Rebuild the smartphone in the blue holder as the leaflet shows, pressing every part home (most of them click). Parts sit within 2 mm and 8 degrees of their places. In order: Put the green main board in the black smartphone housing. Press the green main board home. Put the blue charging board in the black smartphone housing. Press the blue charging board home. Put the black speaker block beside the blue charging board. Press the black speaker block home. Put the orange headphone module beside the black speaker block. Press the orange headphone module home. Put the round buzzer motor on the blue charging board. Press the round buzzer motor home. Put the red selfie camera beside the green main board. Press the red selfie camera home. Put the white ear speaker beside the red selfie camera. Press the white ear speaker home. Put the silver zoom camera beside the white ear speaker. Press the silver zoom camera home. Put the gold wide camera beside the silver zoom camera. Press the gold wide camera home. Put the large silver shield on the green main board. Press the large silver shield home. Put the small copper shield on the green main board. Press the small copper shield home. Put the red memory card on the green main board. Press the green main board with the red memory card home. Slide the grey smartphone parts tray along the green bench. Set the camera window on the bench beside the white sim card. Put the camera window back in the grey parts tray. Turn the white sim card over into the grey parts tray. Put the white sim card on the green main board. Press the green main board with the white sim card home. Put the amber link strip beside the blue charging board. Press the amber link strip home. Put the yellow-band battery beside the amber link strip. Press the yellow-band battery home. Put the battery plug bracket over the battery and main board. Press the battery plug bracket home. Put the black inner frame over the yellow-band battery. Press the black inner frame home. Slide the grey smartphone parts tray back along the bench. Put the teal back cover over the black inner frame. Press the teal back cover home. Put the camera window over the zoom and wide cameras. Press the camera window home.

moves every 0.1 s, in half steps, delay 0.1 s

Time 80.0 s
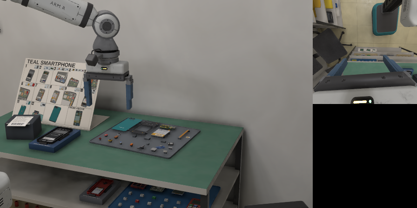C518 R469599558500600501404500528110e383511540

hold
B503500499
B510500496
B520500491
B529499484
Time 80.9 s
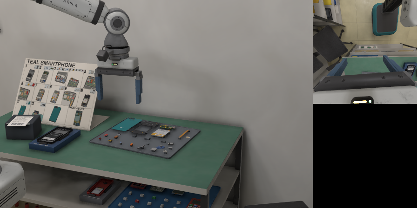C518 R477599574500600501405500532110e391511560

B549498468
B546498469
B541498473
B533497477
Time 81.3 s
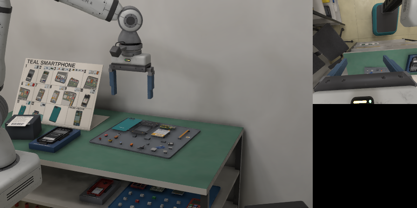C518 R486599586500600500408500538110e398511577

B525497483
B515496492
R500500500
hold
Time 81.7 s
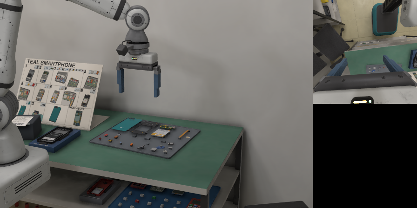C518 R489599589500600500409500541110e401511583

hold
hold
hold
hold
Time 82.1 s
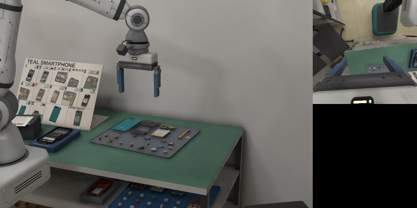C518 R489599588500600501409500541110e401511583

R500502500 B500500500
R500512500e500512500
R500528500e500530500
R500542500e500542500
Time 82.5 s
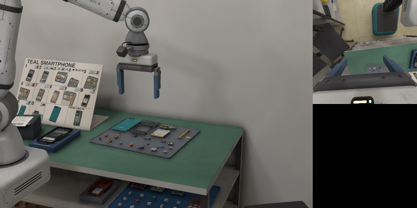C518 R489602588500600501409500541110e401514583

R500552500e503544501
R500550500e503542501
R500544500e500540500
R500540500e500540500
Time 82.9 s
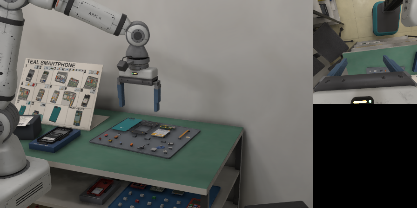C518 R489612588500600501409500541110e402521583

R500540500e500540500
R500540500e500540500
R500532500e497540499
R500518500e495532499
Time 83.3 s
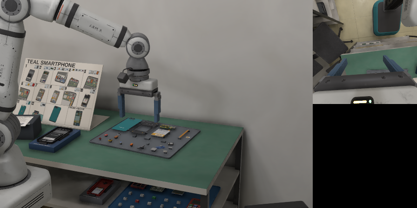C518 R489621588500600501409500541110e402529583

hold
hold
hold
hold
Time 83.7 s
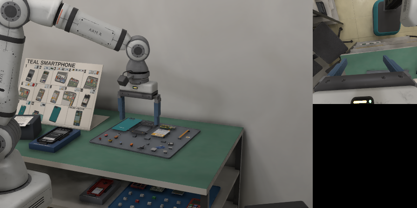C518 R489622588500600501409500541110e401533583

R499500503500500500460
R502504515500494500460
R506512534500488500460
R511522561500480500500
R516528584500474500460
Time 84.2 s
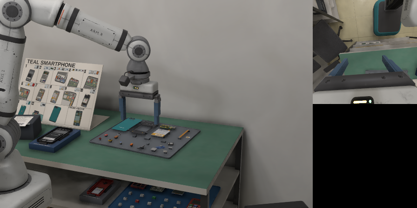C518 R490624594500600500407500536096e404534585

R518532595500470500460
R517534597500468500460
R516534600502466499467
R519532601502466499500
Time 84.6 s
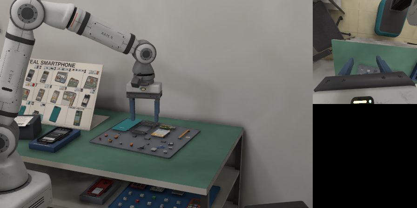C518 R494631614500600500401500513060e412537592

R518534599500468500500
R518534599500468500500
R518534599502466499500
R518532599502466499500
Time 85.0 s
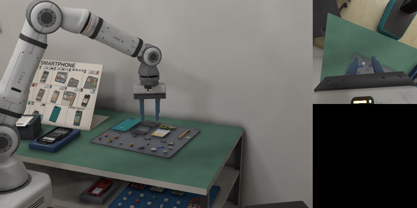C518 R497637633500600499400500492040e420541599

R518532599502468499500
R518534599503468501500
R518534599501468502500
R518534599500468500500
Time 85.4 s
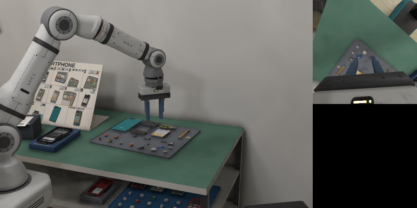C518 R502645657500600500407500464040e431551614

R518534599502468499500
R517532597502468499500
R519532596502466499500
R518534599502466499500
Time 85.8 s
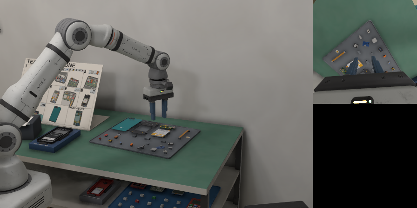C518 R505652679500600500418500442040e438563627

R518534599500468500500
R518534599500468500500
R518534599502468499500
R519534596502470499500
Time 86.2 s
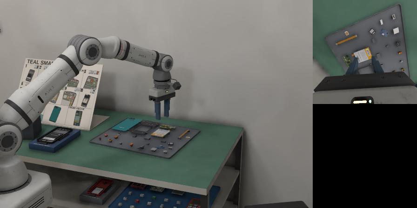C518 R509659698499600499433499426040e443577638

R518530583502474499500
R515528568502478499500
R509524549502484499500
R504526530500490500500
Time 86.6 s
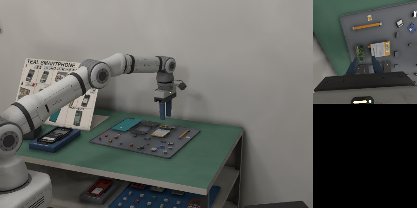C518 R513666717500600500451500413040e448608651

R504524514
R503522505500498500500
R500510500e501496497
hold
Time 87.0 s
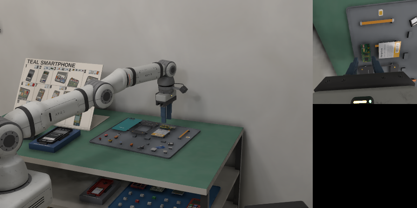C518 R513671720500600500454500411040e449619653

hold
hold
hold
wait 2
R496508500
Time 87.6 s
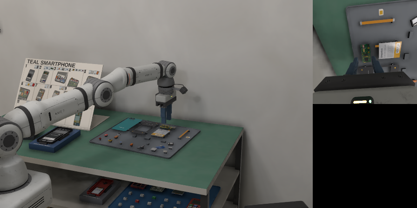C518 R513671720500600500454500411040e449618653

R489516497503500501500
R491522496
R495524496
R500524500
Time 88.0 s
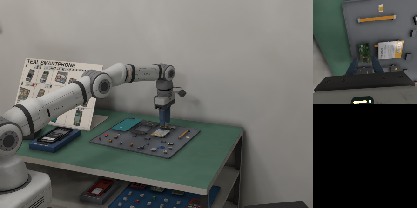C518 R511675720500600501454501411040e448610652

R500512500
hold
hold
hold
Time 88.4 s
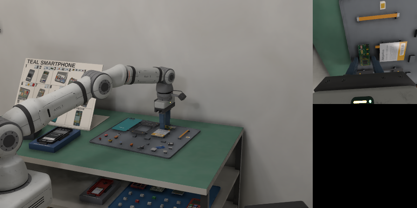C518 R511678720500600501454501411040e448610652

R500500500500500500497
hold
hold
R500498500500500500497
hold
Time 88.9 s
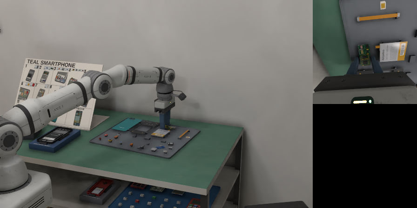C518 R512678720500600501454501411034e448610652

R499500498500500500497
hold
R500500500500500500497
hold
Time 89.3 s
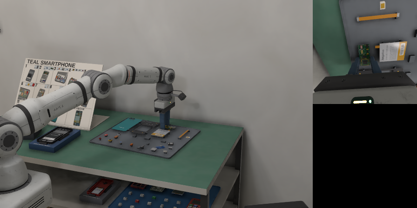C518 R511678720500600501454501411032e448610652

hold
hold
hold
R500488500
R500472500
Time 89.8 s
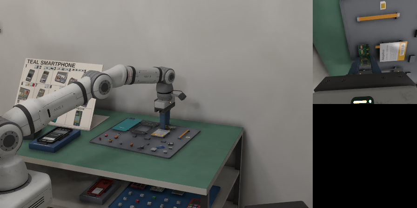C518 R512677720500600501454501411031e448610652

R499442498
R495420499
R476416496
R454430490
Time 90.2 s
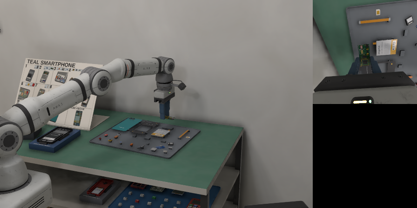C518 R510662720500600501454501411031e446602651

R430452484500498500500
R413474480
R401488480498496501500
R398494478
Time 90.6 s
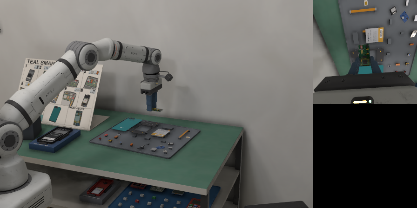C518 R495656717500600501455501411031e437582647

R395498477500498500500
R394500476500498500500
R394500476
R393500478498496501500
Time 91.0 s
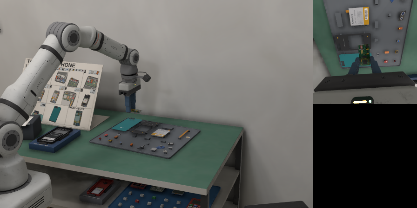C518 R469655711500600501456501410031e420560640

R393498478
R395498477
R395498477501498502500
R396498479501496502500
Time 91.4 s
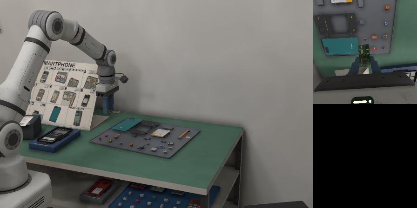C518 R446655707500600501458501409031e408551634

R396498479498496501500
R396500479
R395500477498498501500
R395500477501498502500
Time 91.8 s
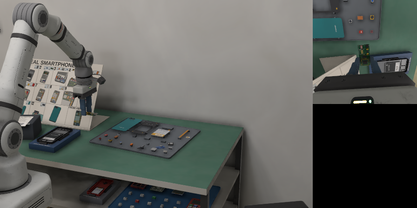C518 R426655703500600500460500408031e400546631

R398504478501498502500
R403510479
R422522484498498501500
R444536489
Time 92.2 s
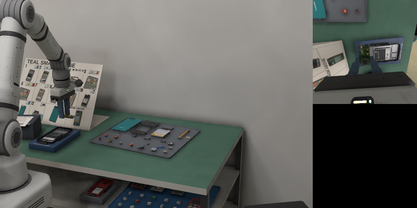C518 R403658698500600500461500408031e389542626

R471548494501498502500
R489552497
R499540498
R500522500
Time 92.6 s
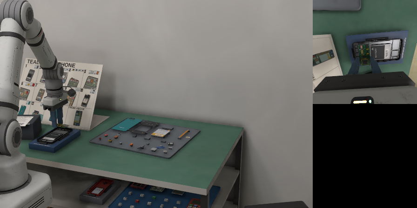C518 R399667697500600501462500407031e388544630

R500508500
hold
hold
R500500500
hold
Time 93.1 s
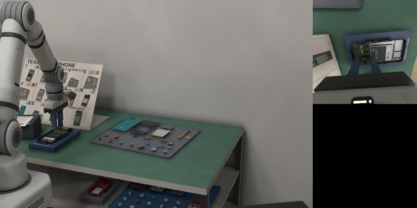C518 R399669697500600501462501407031e388545632

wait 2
R500502500
R500506500
R500510500
R500510500498500501500
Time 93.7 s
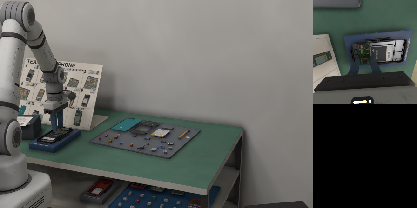C518 R399671697500600501462501407031e388545633

R502510499
R502508499501500502500
R500506500
hold
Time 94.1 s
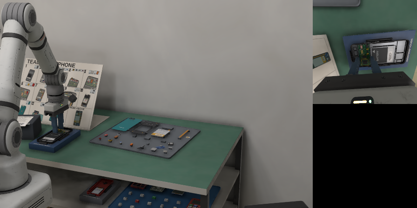C518 R399672697499600501462500408031e389546634

hold
R500500500500500500504
hold
hold
hold
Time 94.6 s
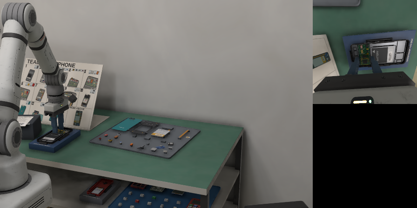C518 R399672697499600501462500408035e389546634

hold
R500494500
R500488500
hold
hold
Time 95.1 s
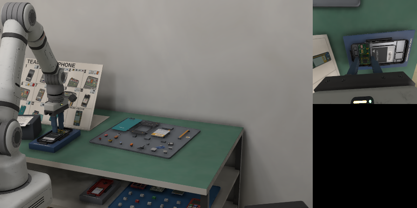C518 R399671697498600501462500408035e389545633

hold
R500498500502500503493
R502496499502500508500
R503496498505500511493
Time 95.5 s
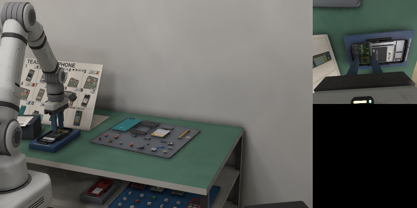C518 R399671697498600501462500407035e389545633

R504498500506500513493
R503500498505500511500
R503500498503500510493
R502502499
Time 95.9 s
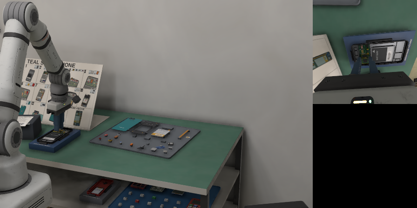C518 R400670697489599505462500407021e392545632

R500506500501500502494
R500508500
R500508500500500500497
R500508500
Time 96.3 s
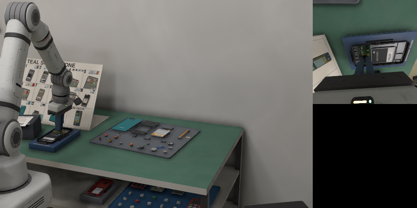C518 R400672697487599506462500407002e393545632

R500510500
R500512500
R500514500
R500518500
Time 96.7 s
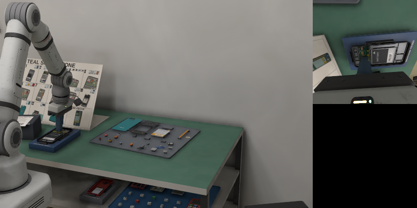C518 R400672697487599506462500407000e393546633

R500520500
R500520500
hold
hold
R500506500
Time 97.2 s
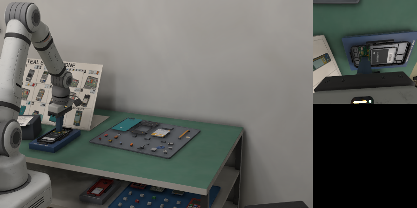C518 R400672697487599506462501407000e393546633

R500492500
R500476500
R505464497500502500500
R530468491497508499500
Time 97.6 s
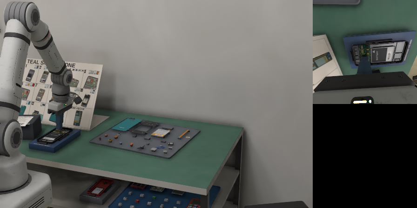C518 R400668697487599506462500408000e392544630

R561478484495514499517
R585488479493520497500
R597496474492524495500
R603500473492526495500
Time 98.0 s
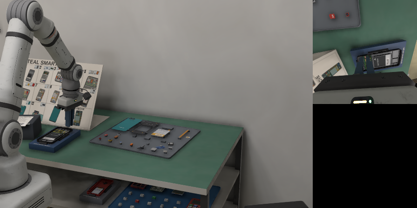C518 R414665693488599503451497413012e396543627

R604500472492526495500
R604500472491526494500
R604500472491526494500
R604500472491526494500
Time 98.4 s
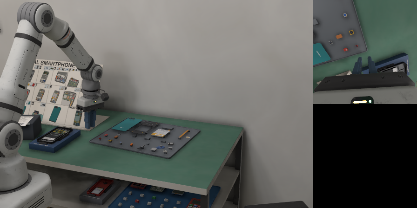C518 R440665686492600499433494426017e407546626

R604500472491526494500
R603500473493526492500
R603502473494526494500
R605500473494526494500
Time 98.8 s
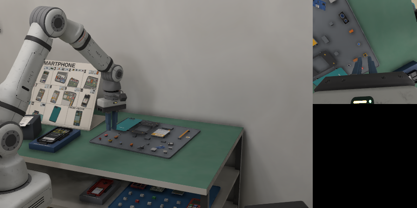C518 R459665680495600495421493439017e415549626

R604500472493526492500
R604500472495526491500
R603500473495526491500
R603502473495524491500
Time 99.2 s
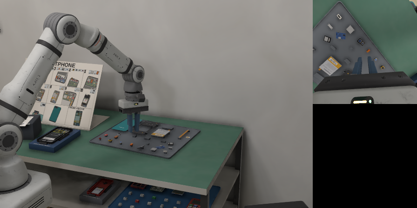C518 R485665674499600491409495458017e428556626

R601504474495524491500
R590510475495522491500
R575518480496518493500
R542530488498510497500
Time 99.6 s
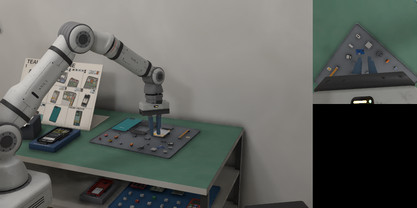C518 R503666669502599488404499472017e437562626

R517538494501504497500
R504532500501502497500
R500520500
R498510501
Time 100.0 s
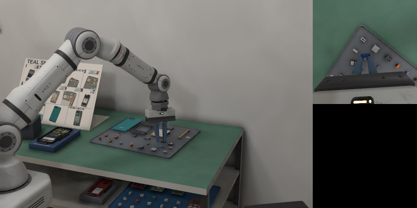C518 R507673668503599487403500476017e442567627

R498502501
hold
hold
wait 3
R500512500
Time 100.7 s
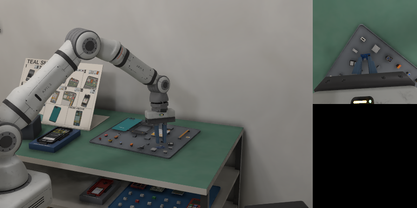C518 R507674668503599487403500476017e442567628

R501522497
R501522497
R500514500
hold
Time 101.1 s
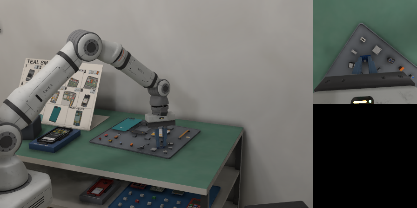C518 R507678667503599487403500476017e443569628

hold
R500500500500498500497
hold
R499500498500500500497
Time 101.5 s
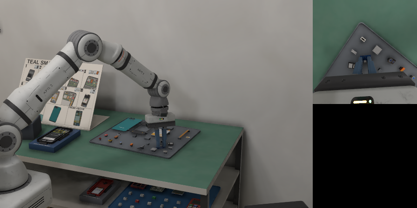C518 R507678668503599487403500475014e443569628

hold
R500500500500500500497
hold
R500500500
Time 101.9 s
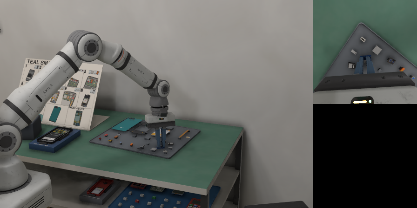C518 R507678668503599487403500475008e443569628

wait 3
R500486500
R500472500
R497454499500498500500
R488444500500494500500
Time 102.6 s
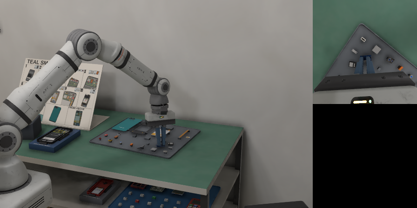C518 R507675668503599487403500475008e442568628

R462450500502476503500
R433466501503458505500
R409482501503444505500
R398492501504434507500
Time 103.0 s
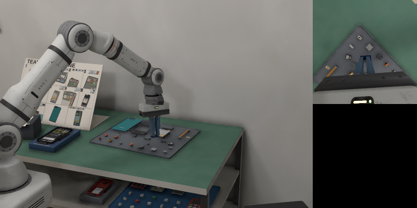C518 R497665668504599490411499454008e431556624

R392498500504430507500
R392500500503430505500
R391498501503430505500
R391498501505430504500
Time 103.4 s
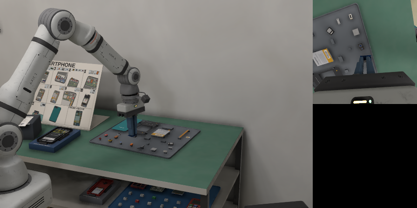C518 R473665668504600494447498416008e418547620

R392500500504430502500
R392500500504432502500
R393500502504432502500
R393498502504430500500
